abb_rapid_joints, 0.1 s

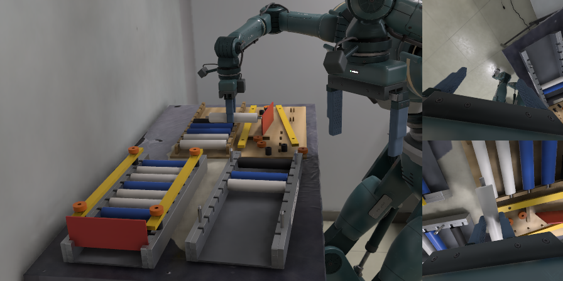R joints 99 65 -105 116 -90 83 73, 403 -285 124, 0 -1 -100, -38 -93 1, 28. L joints 134 83 -107 102 -79 115 -139, 355 458 309, -1 0 -100, 35 -93 0, 110. Torso joints 329. Base. Camera 708 1145 590, -15 -93 -35, -98 19 -6
T_ROB_R: MoveAbsJ [98.9,64.6,-104.8,115.7,-89.5,82.7,72.9], vmax, fine, tool0;
T_ROB_R: g_MoveTo 28.4;
T_ROB_L: MoveAbsJ [134.0,83.0,-107.5,101.8,-79.0,114.9,-138.8], vmax, fine, tool0;
T_ROB_L: g_MoveTo 110.0;
Set_torso [328.6];
Set_base [0.0,0.0,0.0];

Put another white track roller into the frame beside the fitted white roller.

T_ROB_R: MoveAbsJ [97.7,55.5,-103.2,115.1,-88.4,82.0,81.7], vmax, fine, tool0;
T_ROB_R: g_MoveTo 22.4;
T_ROB_L: MoveAbsJ [134.1,83.0,-107.4,101.7,-78.9,115.0,-138.8], vmax, fine, tool0;
Set_base [-0.2,0.1,0.0];
